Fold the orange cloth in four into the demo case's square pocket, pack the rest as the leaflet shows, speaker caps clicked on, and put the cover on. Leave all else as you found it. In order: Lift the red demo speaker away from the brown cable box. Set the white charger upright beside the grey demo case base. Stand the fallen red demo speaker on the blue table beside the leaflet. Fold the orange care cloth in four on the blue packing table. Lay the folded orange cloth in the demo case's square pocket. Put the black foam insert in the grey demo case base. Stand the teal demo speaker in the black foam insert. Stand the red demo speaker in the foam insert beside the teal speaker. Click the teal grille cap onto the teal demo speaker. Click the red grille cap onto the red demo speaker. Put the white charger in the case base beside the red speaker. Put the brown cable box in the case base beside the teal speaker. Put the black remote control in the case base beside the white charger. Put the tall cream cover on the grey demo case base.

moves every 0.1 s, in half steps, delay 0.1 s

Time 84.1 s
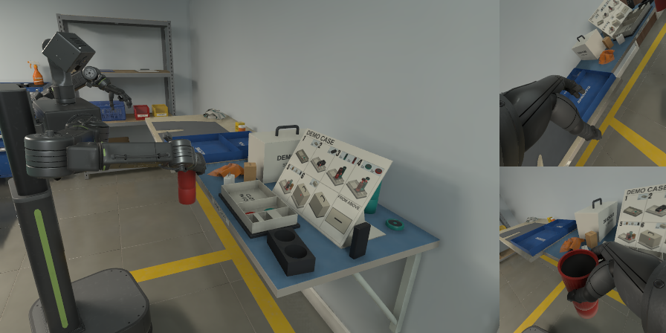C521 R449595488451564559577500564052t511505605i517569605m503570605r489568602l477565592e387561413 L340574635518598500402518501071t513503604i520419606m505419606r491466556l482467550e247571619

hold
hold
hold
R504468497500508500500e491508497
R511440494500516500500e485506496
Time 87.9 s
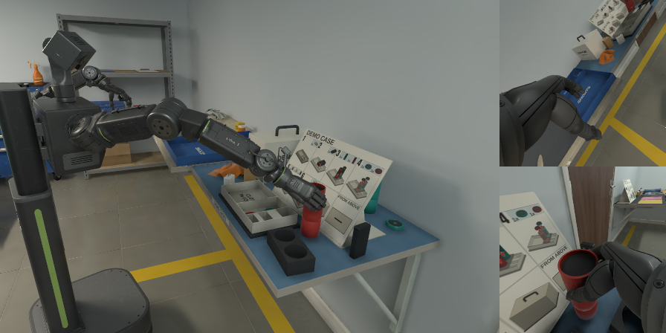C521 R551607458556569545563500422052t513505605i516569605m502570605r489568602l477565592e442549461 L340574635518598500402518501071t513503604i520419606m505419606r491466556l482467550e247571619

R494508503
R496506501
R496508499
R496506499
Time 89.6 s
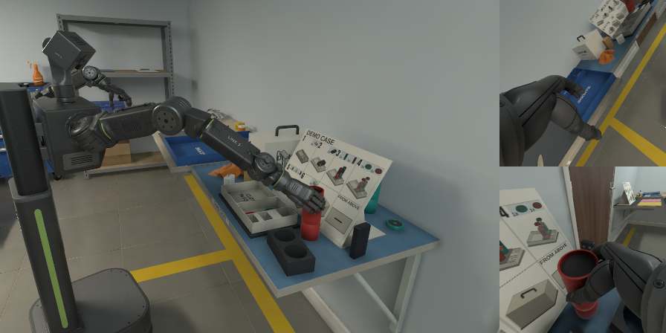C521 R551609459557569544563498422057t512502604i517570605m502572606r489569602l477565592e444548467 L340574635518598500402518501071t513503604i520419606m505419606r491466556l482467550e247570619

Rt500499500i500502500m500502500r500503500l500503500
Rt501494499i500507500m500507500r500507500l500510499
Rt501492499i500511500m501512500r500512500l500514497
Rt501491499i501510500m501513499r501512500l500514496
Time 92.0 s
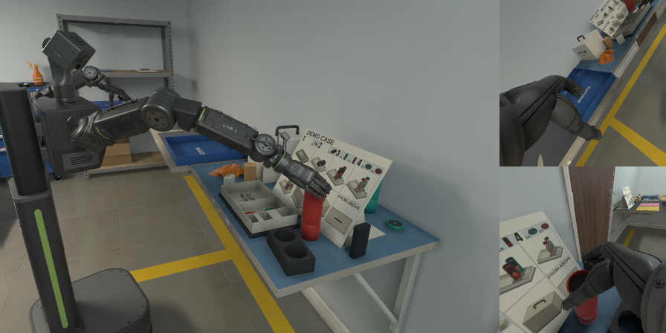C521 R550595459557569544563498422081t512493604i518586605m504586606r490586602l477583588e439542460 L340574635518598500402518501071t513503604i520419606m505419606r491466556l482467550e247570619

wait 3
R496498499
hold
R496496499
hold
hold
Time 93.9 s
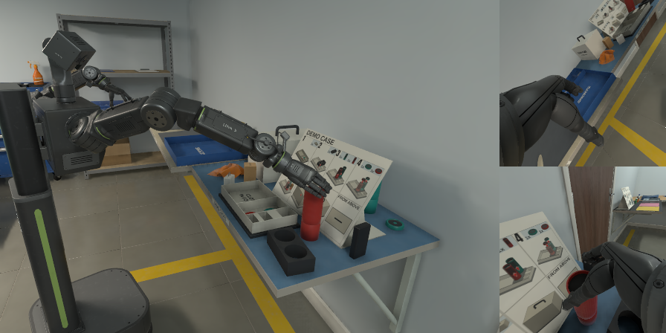C521 R550594459557569544563498422081t512493604i518586605m504586606r490586602l477583588e439542460 L340574636518598500402518501081t513511603i517413605m503411606r489416603l475419589e247570619

R484480513500496502500t500508500i500493500m500493500r500493500l500493503 L521504492498500500500t500493501i500506500m500507499r501507499l501507503
R467458530499490504500t500512500i500489500m500489500r500489500l500489503 L552512483496502503500t500488501i500510500m500512500r500511500l501506503
R448436551495482507500t500511500i500489500m500489500r500489500l500490502 L584520482493502505500t500485501m500513500r500511500l501507502
R434428564493474507500t500510500i500490500m500488500r500489500l500495500 L605524482487504508500t500487500i501509499m500513500r500512500l500507501
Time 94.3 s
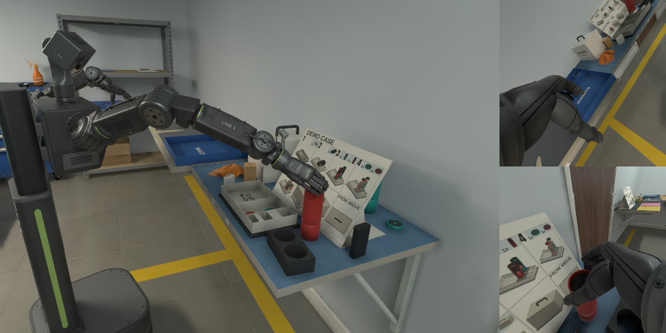C521 R548592461556570545565498424066t513500605i518578606m504580606r490579602l477576592e437539459 L344575634517599499401517501072t513504604i517421606m503417605r490420602l477422591e249570621

R423432572493468509500t500509500i500496500m500497500r500495500l500501499 L619526486482506513500t500497500i501500500m500501500r500505500l500502500
R415442575494462511500t500501500i500501500m500499500r500499500 L626524487478508516500t500489500i500506500m500503500r500505500l499501499
R415456573492458513500t500501500i500500499m500499500r500498500l499502498e441482439 L628522487477506518500t500496500i500504500m500504500l499498499
R417468571492456513500t501517497i500490499m500493499e449498440 L627520483475502520500l499499499
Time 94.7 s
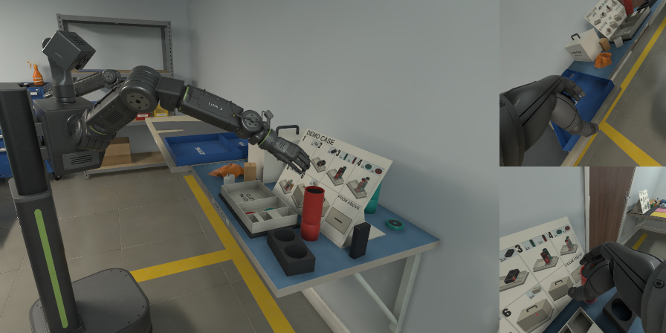C521 R536581472544574551576498435048t513511605i518571606m504572606r490570602l478568593e427528453 L363579632510599489401510503054t513493605i518427606m503426605r490430602l478431593e267566635

R418480567492454513500t500500499i500499500m500499500r500499500l499503499e460508446 L626518479473498523500t500499500i500501500m500501500l500499498
R419490562492454512500t500497500i500499500m500499500r500499500l500501499e467518449 L625518473475496522500t501487499i500506500m500502500
R423500558490456512500i500502500 L624516465477494520500t500499500i500501500m500501500l500497498e639484517
R424508555488456510500 L621516459481492517500t500503500m500502500l499498499
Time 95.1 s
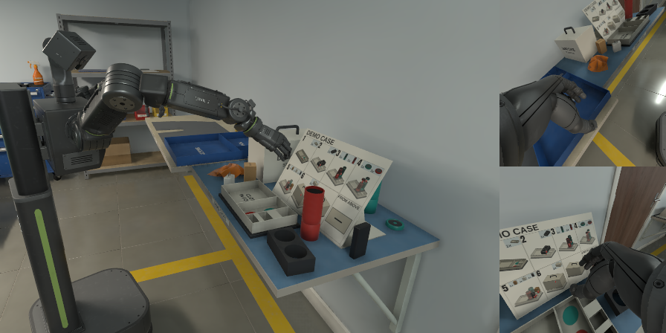C521 R520577485523580555592502460043t513513604i518568605m504568605r490569602l477570592e418528442 L387583628495596472400496503038t513483604i518434605m503431605r490432602l477431592e299564646

R426514553486456511500 L616516452484488515500
R425520551485456509500 L613516448488484510500
R427524551485458509500 L610520441491480508500
R427530551483458507500 L607522437495478505500
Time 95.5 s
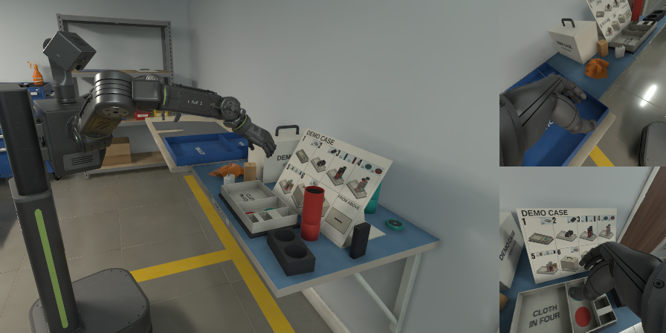C521 R507580493505586552599504483044t513511604i518567605m504568605r490568602l477570591e416531437 L408586620489592462401487497044t513488604i518432605m503432605r490432602l477430591e320562645

R429534550481458505500e501506494 L602526432502474502500
R431536550480458501500e504500501 L600530430508470501500
R436538551480460499500 L595534427514468498500
R436540553477460498500 L591540426518466497500e591478452
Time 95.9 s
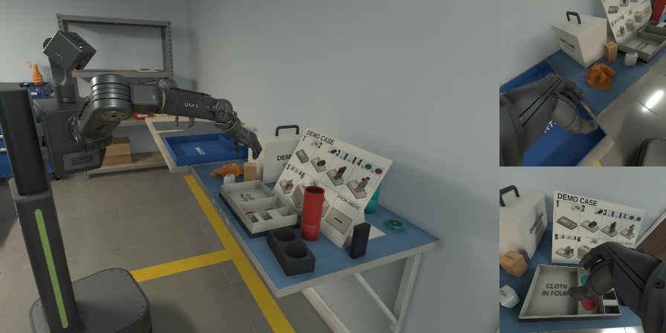C521 R495586502492591541600506507044t513511604i518567605m504568605r490568602l477570591e415531437 L426591609492592461403484482044t513489604i518432605m503432605r490432602l476430591e337560639

R441540557477462496500 L583546427522464496500e592476444
R441540561477462494500 L577550430524464498500
R444540564478464490500 L570554435526464498500
R447540568478464488500 L567558438528466497500
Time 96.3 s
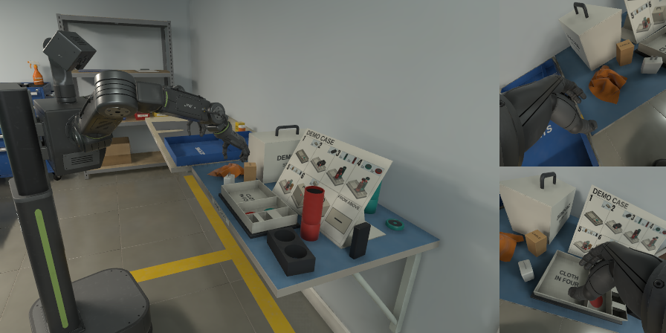C521 R486593509488595527596505526044t513511604i518567605m504568605r490568602l477570591e417530439 L440598598498595470408487464044t513489604i518432605m503432605r490432602l476430591e349557632

R450538573477464486500 L561566443528466499500
R449540582479464485500e531460576 L558574446529466501500
R444544591481464485500e538472581 L552584451529466501500
R439546597483466485500e549494573 L548592457527466502500e576564398
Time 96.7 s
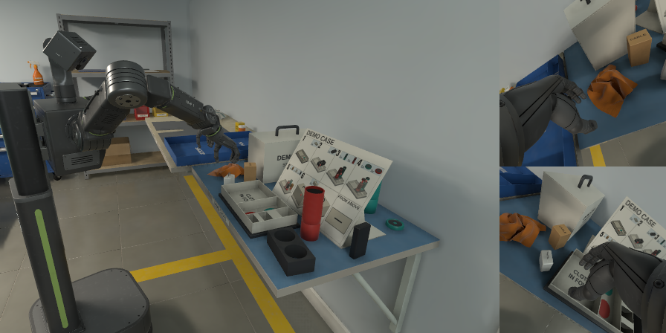C521 R476601523493599509588502548044t513511604i518567605m504568605r490568602l477570591e422522453 L453611588502599488419494442044t513489604i518432605m503432605r490432602l476430591e368559614

R442544587485472486500e548512559 L535590468521472503500e556582413
R449538569492480489500e543516548 L523580478513478504500e537578433
R465526542497488494500e528512532 L509554490508486501500
R479512522500494498500e515508516 L500526498504492499500
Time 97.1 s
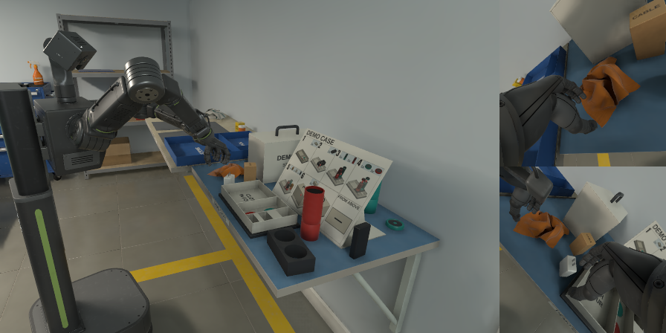C521 R467609536500600500579500561044t513511604i518567605m504568605r490568602l477570591e429524462 L460626583500600499429499430044t513489604i518432605m503432605r490432602l476430591e376571602

hold
R496498501 L498500500
hold
hold
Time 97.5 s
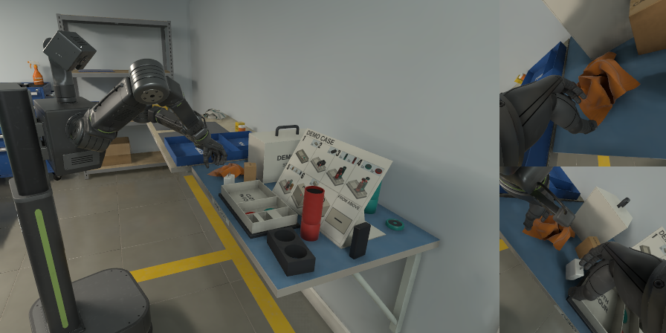C521 R465610538500600500578500563044t513511604i518567605m504568605r490568602l477570591e430524462 L460628583500600500431500428044t513489604i518432605m503432605r490432602l476430591e376572602

L496514501
L496530503e501530496
L496542503e501542494
L498542502e501540492
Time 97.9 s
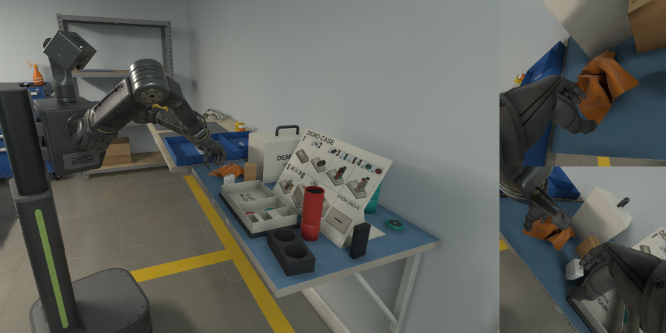C521 R465610538500600500578500563044t513511604i518567605m504568605r490568602l477570591e430524462 L460632583500600500430500428044t513489604i518432605m503432605r490432602l476430591e376575601

L496528501e501526494
L496512499500500500500
hold
hold
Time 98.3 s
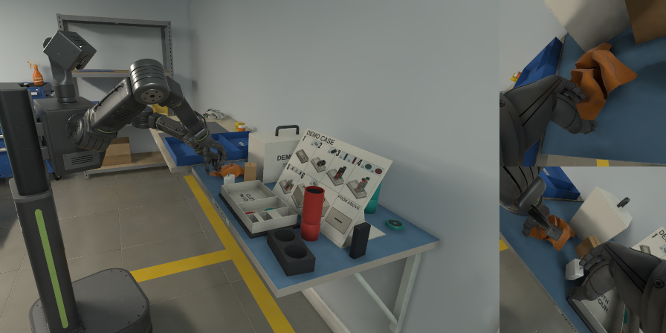C521 R465610538500600500578500563044t513511604i518567605m504568605r490568602l477570591e430524462 L460636583500600500430500428044t513489604i518432605m503432605r490432602l476430591e376578601

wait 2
L498502502
L498506502
L498508500
L498510500
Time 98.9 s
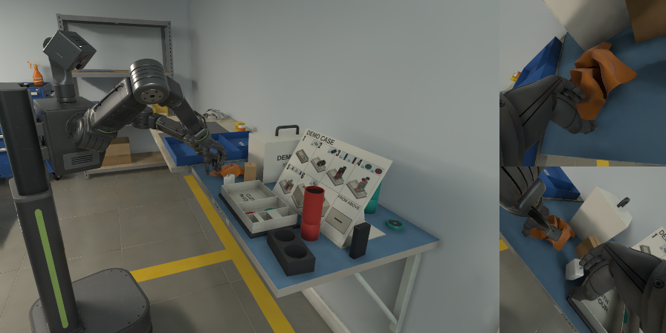C521 R465610538500600500578500563044t513511604i518567605m504568605r490568602l477570591e430524462 L460637583500600500430500428044t513489604i518432605m503432605r490432602l476430591e376579601

L496510499
L496510501
L498498500
L498498500
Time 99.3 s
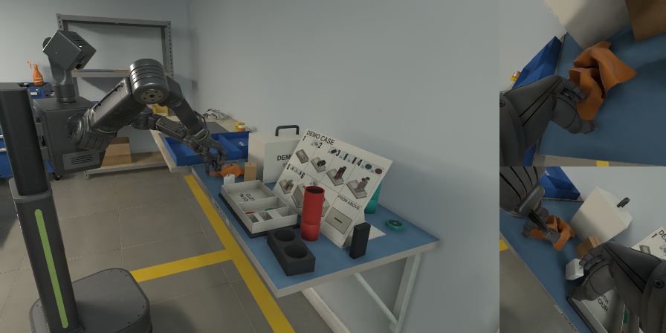C521 R465610538500600500578500563044t513511604i518567605m504568605r490568602l477570591e430524462 L460638583500600500430501428044t513489604i518432605m503432605r490432602l476430591e376580600

hold
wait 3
Lt500499500i500501500m500501501r500501500l500502500
Lt500495500i500505500m500505500r500505500l500506500
Ll500506500
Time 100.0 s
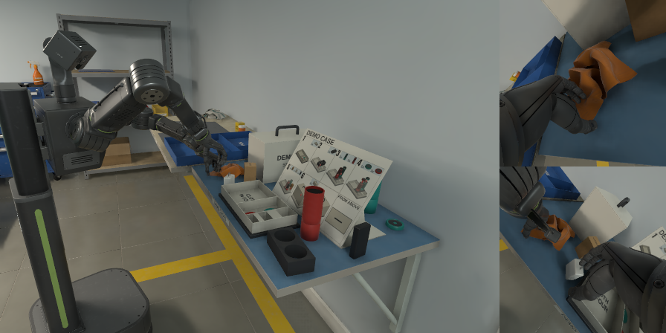C521 R465610538500600500578500563044t513511604i518567605m504568605r490568602l477570591e430524462 L460638583500600500430500428043t513488604i518433605m503433605r490433602l476431591e376580600

Lt500495500i500505500m500505500r500505500l500506500
Lt500496500i500505500m500505500r500505500l500506500
Lt500496500i500505500m500505500r500505500l500506500
Lt500496500i500505500m500505500r500506500l501506500
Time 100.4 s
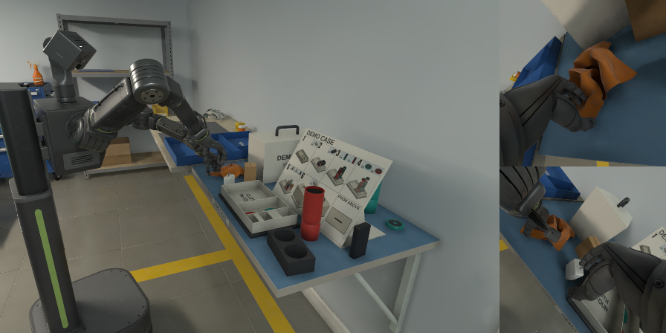C521 R465610538500600500578500563044t513511604i518567605m504568605r490568602l477570591e430524462 L460638583500600500430500428032t513483605i518438605m503438605r490438602l476438591e376580600

L496500501t500496500i500505500m500505500r500506500l501505500
L496502501t500496500i500506500m500505500r500506500l500505500
Lt500495500i500506500m500505500r500506500l500504500
L496504499t500495500i500507500m500505500r500506500l500504500
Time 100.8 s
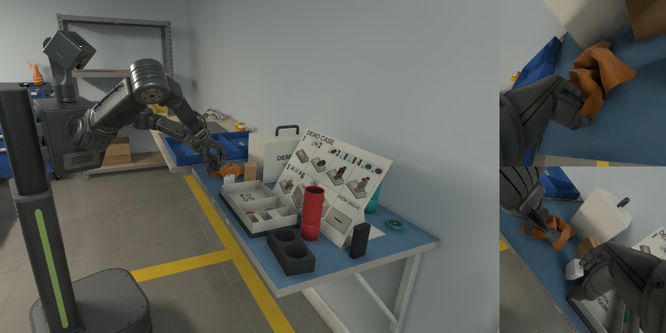C521 R465610538500600500578500563044t513511604i518567605m504568605r490568602l477570591e430524462 L460638583500600500430500428022t513478605i518443606m503444605r490446602l477445591e376580600

Lt500495500i500507500m500505500r500506500l500505500
Lt500495500i500504499m500505500r500506500
Lt500495500i500503499m500505500r500506500l500505500
Lt500495500m500505500r500506499l500505500
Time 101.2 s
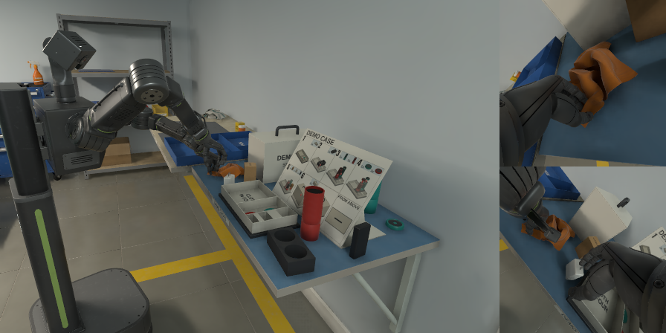C521 R465610538500600500578500563044t513511604i518567605m504568605r490568602l477570591e430524462 L460638583501600500431501428012t513473605i518447606m503450605r490453603l477451592e376580600

Lt500494500m500505500r500506499l500505500
Lt500494500m500506500r500505500l500505500
Lt500493500m500506500l501505500
L498504502t500492499m500506500
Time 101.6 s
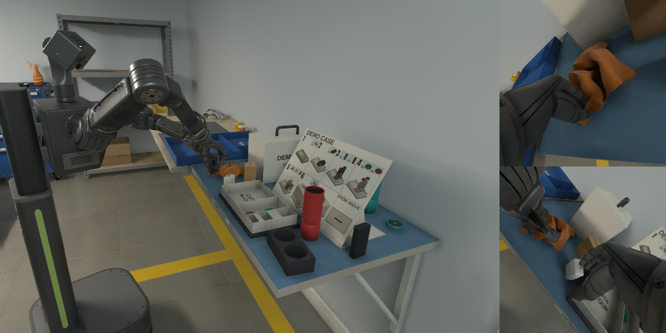C521 R465610538500600500578500563044t513511604i518567605m504568605r490568602l477570591e430524462 L460638583500600500430500428004t513469605i518449606m503455606r489460602l476457592e376580600

Lt500490497i500504499m501503498r500499500l501500500
L496504501t501482493i499509497m501505497l500499500
L496504501t502475489i499512496m501507496r500499500
Lt502475489i499511496
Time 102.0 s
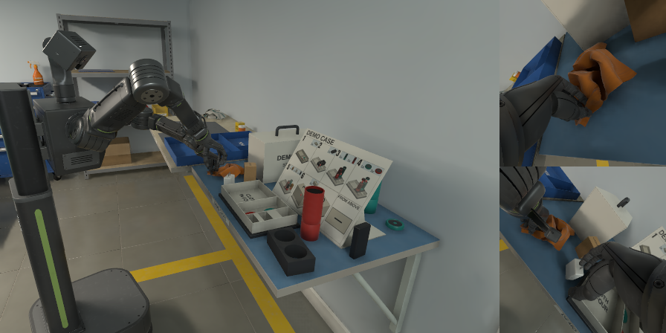C521 R465610538500600500578500563044t513511604i518567605m504568605r490568602l477570591e430524462 L460638583500600500430500428000t513466605i518452605m503456606r489460603l477459592e376580600

hold
hold
L496478503m501509496
L497456505
L497434507
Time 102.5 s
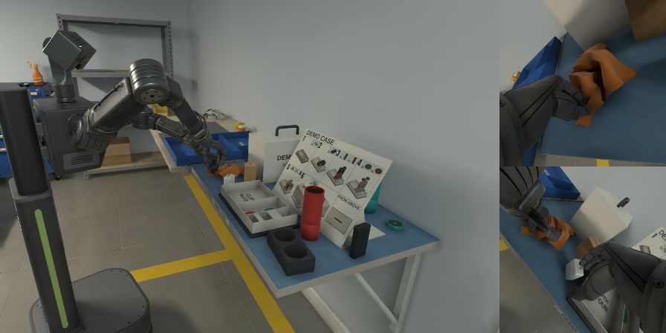C521 R465610538500600500578500563044t513511604i518567605m504568605r490568602l477570591e430524462 L460635583500600500430500428000t513465605i517453605m504456607r490460603l477459592e376578601

L497428507502502500500
L495428507502508500500
L495434509502514498500
L493450509502522498500e489470528
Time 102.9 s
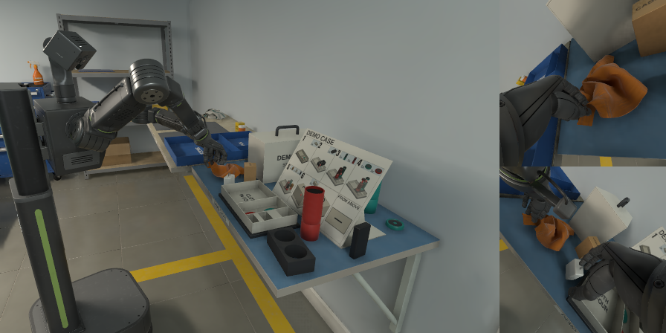C521 R465610538500600500578500563044t513511604i518567605m504568605r490568602l477570591e430524462 L459623584500600501428501431000t513465605i517453605m504456607r490460603l477459592e375572604

L494468511501526496500
L494480511501528496500
L495484509501528496500
L495484509502530498500
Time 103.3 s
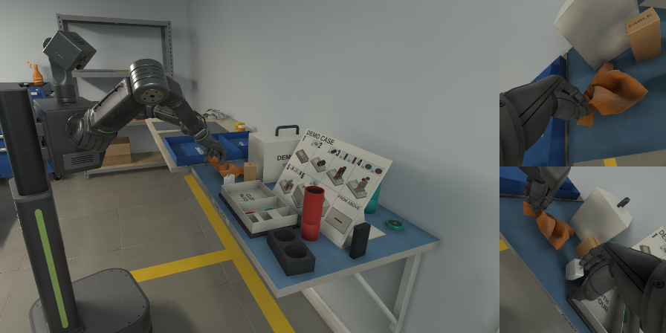C521 R465610538500600500578500563044t513511604i518567605m504568605r490568602l477570591e430524462 L459619586503600502418503443000t513465605i517453605m504455607r490460603l477459592e372569610

L496484511502530498500
L494484511501530496500
L494484511501528496500
L494484511501528496500
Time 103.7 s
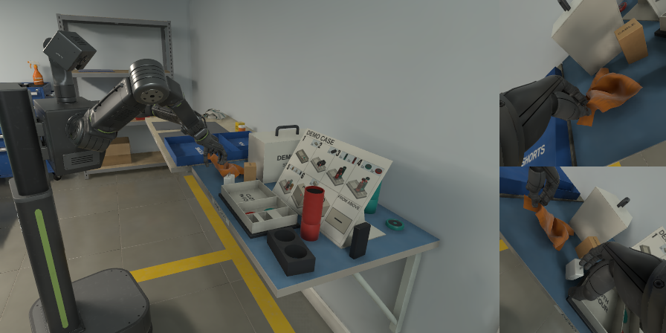C521 R465610538500600500578500563044t513511604i518567605m504568605r490568602l477570591e430524462 L459616588505600502409505459000t513465605i517453605m504455607r490460603l477459592e368569615

L495486509501528496500
L496486511501530496500
L493486509499530496500
L494484511500528498500
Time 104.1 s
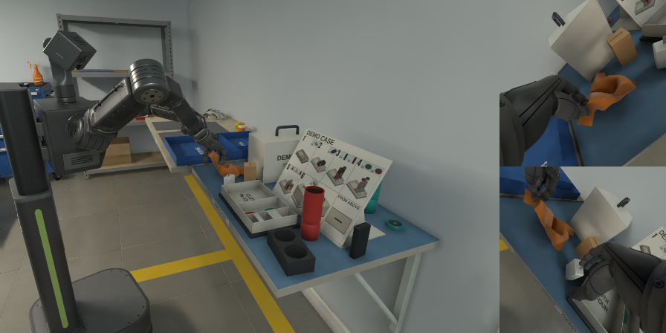C521 R465610538500600500578500563044t513511604i518567605m504568605r490568602l477570591e430524462 L458614589507600502404508473000t513465605i517453605m504455607r490460603l477459592e366569618

L495486509500524498500e488496514
Le493496507
L496496503
hold
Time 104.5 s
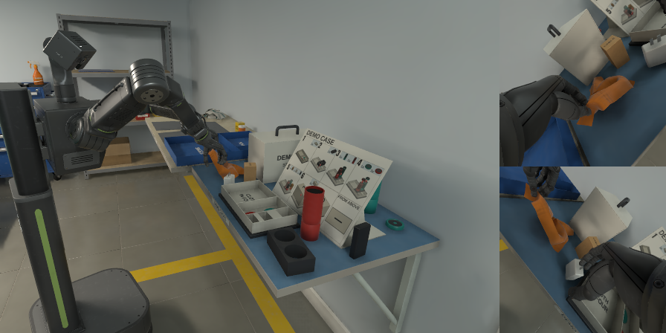C521 R465610538500600500578500563044t513511604i518567605m504568605r490568602l477570591e430524462 L458612591508600501401508486000t513465605i517453605m504455607r490460603l477459592e363568621

L496498501
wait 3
R507496529498502498500e518510525 L495492507502502498500
R516496560498504498500e535522549 L492486515502504498500
R526508591495508497500e554536578 L490484524501506496500
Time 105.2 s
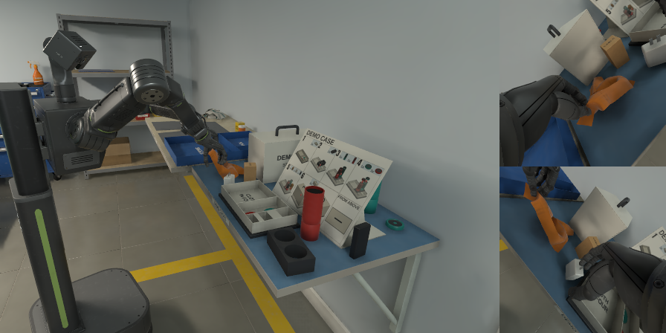C521 R466609540500600500578500562044t513511604i518567605m504568605r490568602l477570591e432526465 L458612591509600502401509486000t513465605i517453605m504455607r490460603l477459592e362568622

R531526602493510497500e562554591 L491488530499508496500
R534552596498508498500e562568589 L489492530499510494500
R536572581504502501500 L489494528499510494500
R530574560506496501500 L490494524501508494500
